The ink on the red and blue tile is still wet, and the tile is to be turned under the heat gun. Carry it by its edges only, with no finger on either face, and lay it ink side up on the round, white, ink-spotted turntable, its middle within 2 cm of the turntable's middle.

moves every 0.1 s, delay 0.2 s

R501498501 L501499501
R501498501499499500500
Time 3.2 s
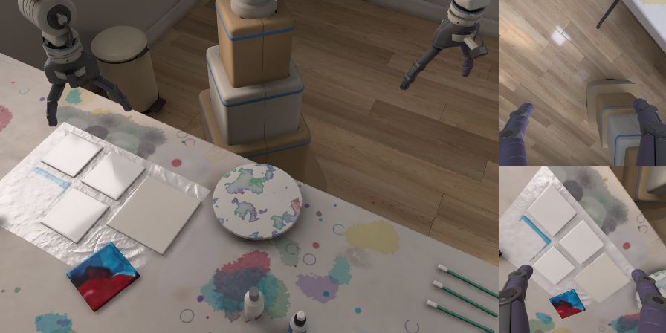C551 R416656412500600500596500528126t500426646i500574647e386562449 L598656438500600500404500472126t500575646i500426647e582617502

R502498497498497500500
R503497490496493501500 L500499502
R506496482493487502500
R509494475489482503500e508503493
R510492468486477505500e508506494
R513489462484473507500e511506492
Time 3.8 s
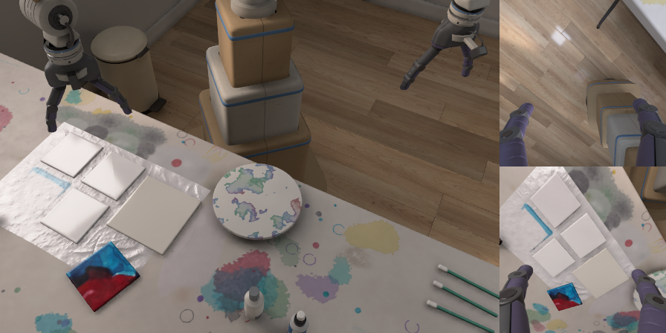C551 R417655407499600495593503537126t500426646i500574647e387562448 L598656438500600500404500472126t500575646i500426647e582617502

R515484456482469510500e512503491
R517480452481468513500e514505490
R519475450479467517500e515505490
R520471451479467520500e514506491
R519466452479467524500e514507492
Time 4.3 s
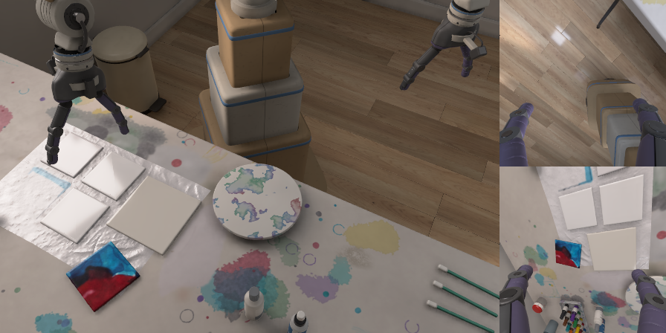C551 R424649385495594466562530572126t500426646i500574647e391564444 L598656439500600500404500472126t500575646i500426647e582617502

R518463454480470528500e515509491
R517460459481474531500e518507490
R515457463482477534500e517508491
R512456469485481535500e517510493
R508457476488486536500e518509493
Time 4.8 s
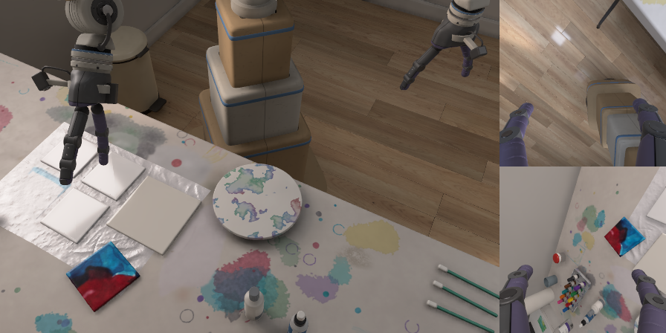C551 R433632359487572432496568573126t500426646i500574647e399567440 L598656439500600500404500472126t500575646i500426647e582617502

R504459483491491536500e519510494
R501463489494494535500e516509495
R499468495498497533500e516509496
R497471499501500530500e515507495
R496477503503502526500e514506496
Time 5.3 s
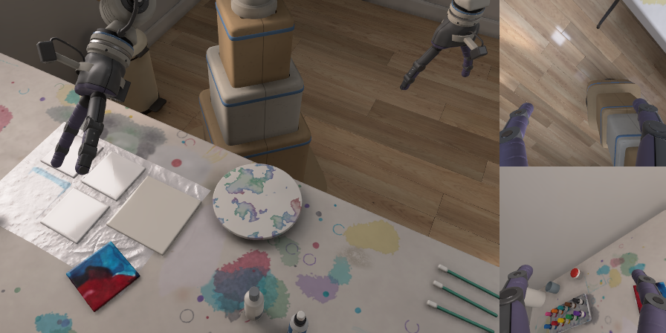C551 R436611346468544416439558554126t500426646i500574647e407572437 L599656438500600500404500472126t500575646i500426647e582617502

R496481505504503523500e513504497
R496485506505503520500e512503497
R495487507505503516500e510502497
R496490507505503512500e508502498
R498493505503502508500e506500498
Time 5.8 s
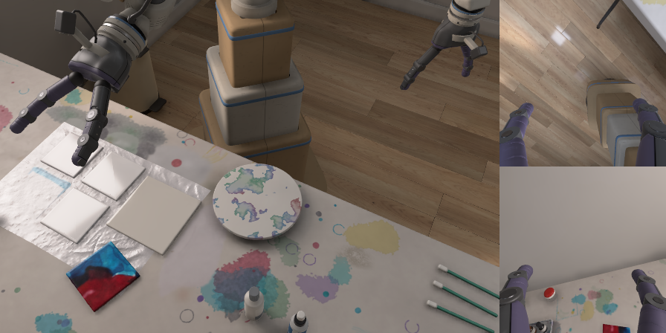C551 R433600347449531419422522558126t500426646i500574647e413575436 L599656438500600500404500472126t500575646i500426647e582617502

R499496504502501505500
hold
hold
hold
hold
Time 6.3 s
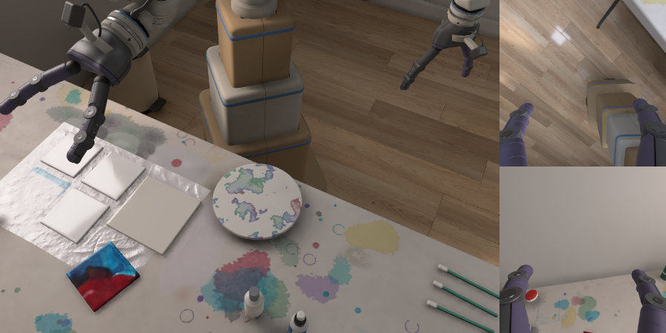C551 R432598348443528423421508561126t500426646i500574647e415576435 L599656438500600500404500472126t500575646i500426647e582617502

hold
R501497503
R501496504
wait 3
R500499502
R500501502 L500501501
R500505502e505505498 L500506501e501505498
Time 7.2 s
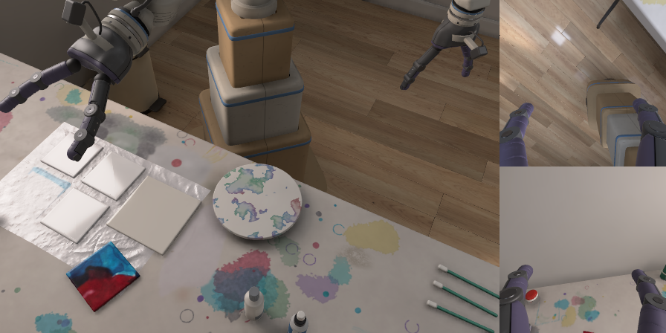C551 R432597349443528423421508561126t500426646i500574647e414577435 L599656438500600500404500472126t500575646i500426647e582617502

R500510502e506510497 L500511502e502511498
R501514502e505515498 L501515502e502516498
R501517502e505517498 L501517501e501518497
R500521502e505519498 L500521501e501520498
R500525502e505520498 L500525502e500522499
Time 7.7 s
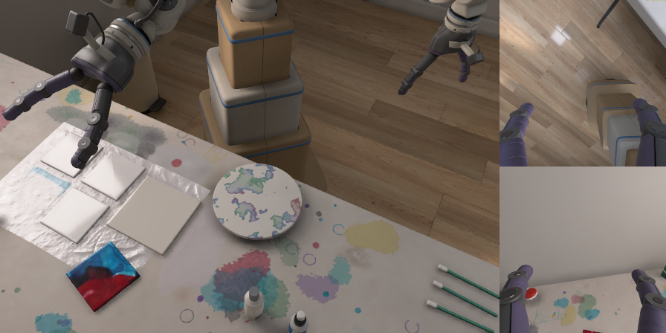C551 R432602349443528423421509561126t500426646i500574647e415581435 L599661439500600500404500472126t500575646i500426647e583621502

R500525502e504520498 L500526502e500522499
R500523502e504520498 L500524501e500521498
R500521502e504520498 L500522501e501521497
R501520502e504521498 L501521502e501521497
R501519502e503520498 L501520502e501520498
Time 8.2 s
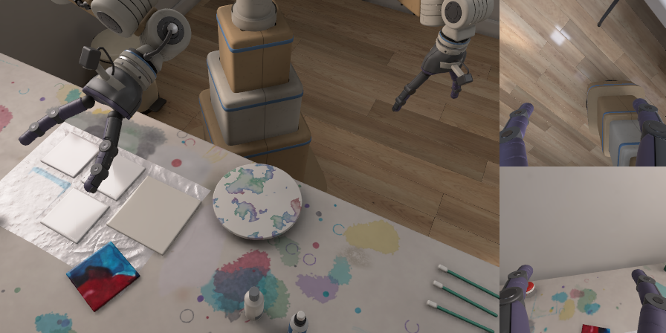C551 R432615349443528423421509561126t500426646i500574647e416592434 L598674438500600500404500472126t500575646i500426647e583633502

R500519502e503520498 L500520502e501520498
R500520502e503520498 L500521501e500521497
R500519502e503520498 L500519501e500520497
R501521502e503521498 L500521501e500521497
R501520502e503521498 L500520501e501521497
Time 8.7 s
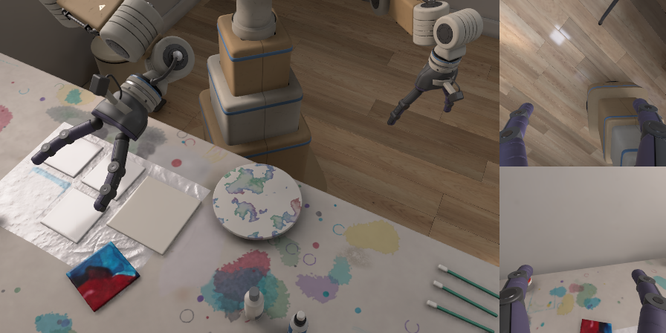C551 R432627349443528423421509561126t500426646i500574647e417603434 L599685439500600500404500472126t500575646i500426647e583645502

R500520502e503521498 L500521501e501521497
R500520502e503521498 L500520501e501521497
R500520502e503521498 L500521501e500521498
R501520502e503521498 L500521502e500522498
R501520502e503521498 L500521502e500522498
